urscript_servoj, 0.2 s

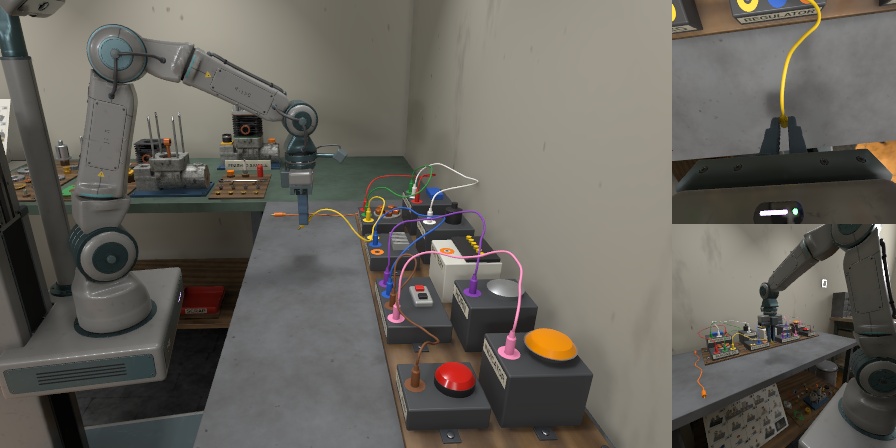R joints -28 9 -24 110 3 61 13, 479 44 113, 2 -1 -100, -17 -99 1, 10. Torso joints 344. Camera 366 -942 495, 17 91 -37, 98 -19 0
servoj([-0.4840, 0.1521, -0.4138, 1.9139, 0.0564, 1.0732, 0.2193])
rq_move(231)
set_torso([0.344])

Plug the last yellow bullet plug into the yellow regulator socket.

servoj([-0.5770, 0.0978, -0.3991, 1.9868, -0.1203, 0.7926, 0.4754])
rq_move(255)
